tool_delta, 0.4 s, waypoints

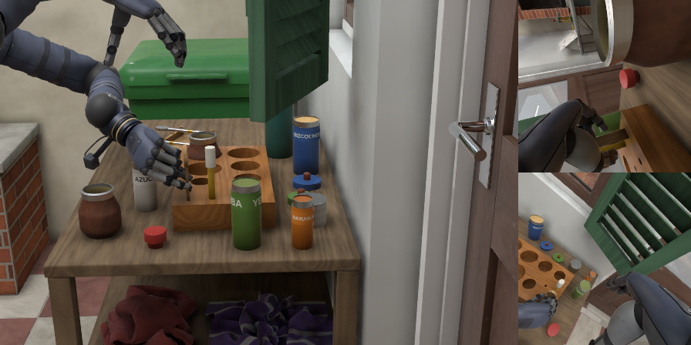R -196 239 1198, 0 100 0, 100 0 2, 96, tips 15 -12 123, 21 106 124, 4 106 125, -13 107 122, -28 104 102. L -149 494 1292, 85 53 6, -8 1 100, 19, tips 15 -24 125, 15 -70 126, 6 -45 69, -10 -41 61, -21 -39 56. Base. Camera 1321, -1 35 94, 100 1 0

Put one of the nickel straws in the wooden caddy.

R500500500500500500500t500500500 L497505468501500500497t500499500i500502500m500502505r500500504l500500504 B500500500
